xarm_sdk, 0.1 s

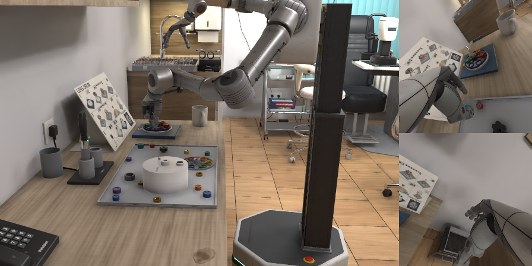R 633 -296 380, 0 0 -100, 100 -8 0, 104, tips 9 -10 133, 25 112 135, 7 113 135, -11 113 131. L 600 256 108, 3 5 -100, -60 80 2, 21, tips 14 -25 134, 17 -76 135, 7 -47 80, -11 -44 71. Base. Camera 117 1794 574, 18 -94 -30, -98 -19 1
right.set_servo_cartesian([633.4, -295.6, 379.7, 179.9, -0.1, 85.2])
right.set_gripper_position(850)
right.move_thumb(8.8, -10.0, 133.1)
right.move_index(24.9, 112.3, 134.9)
right.move_middle(6.5, 112.7, 135.3)
right.move_ring(-11.4, 113.1, 131.3)
left.set_servo_cartesian([600.2, 255.9, 108.0, 178.7, 3.1, -143.3])
left.set_gripper_position(170)
left.move_thumb(14.3, -24.5, 133.8)
left.move_index(16.6, -76.3, 135.3)
left.move_middle(6.9, -46.5, 79.9)
left.move_ring(-10.8, -43.6, 71.1)
base.move(0.0, 0.0, 0.0)

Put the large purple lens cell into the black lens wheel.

right.set_servo_cartesian([633.4, -295.8, 379.6, 179.9, 0.0, 85.2])
left.set_servo_cartesian([598.8, 310.5, 103.1, 179.0, 1.7, -129.2])
left.move_thumb(14.6, -24.4, 133.8)
left.move_index(16.5, -76.3, 135.3)
left.move_middle(6.8, -46.5, 80.0)
left.move_ring(-10.8, -43.5, 70.4)
